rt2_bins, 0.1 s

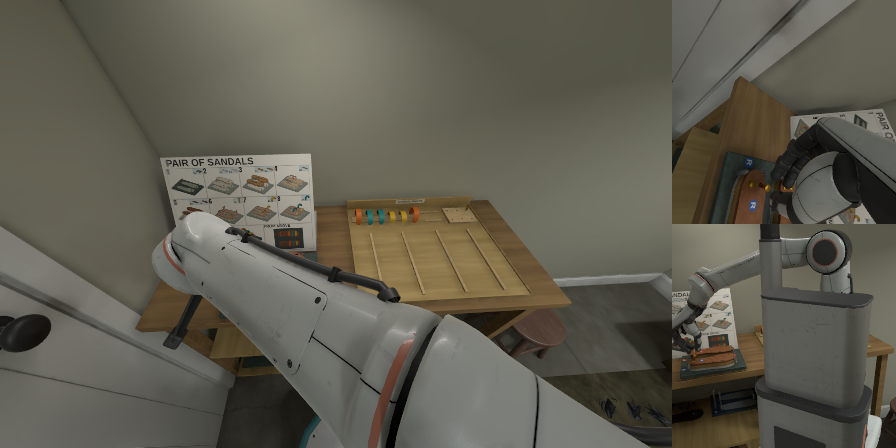R 41 584 901, 35 4 -94, -29 95 -6, 12, tips 21 50 177, 34 84 179, 9 83 178, -14 59 92, -30 56 84. Base. Head 43 46. Camera -2 213 1389, 51 47 -72, 68 -73 0

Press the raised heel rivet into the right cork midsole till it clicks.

0 128 128 128 128 128 128 231 128 128 128 128 128 128 128 128 128 128 128 128 128 128 128 128 128 128 128 128
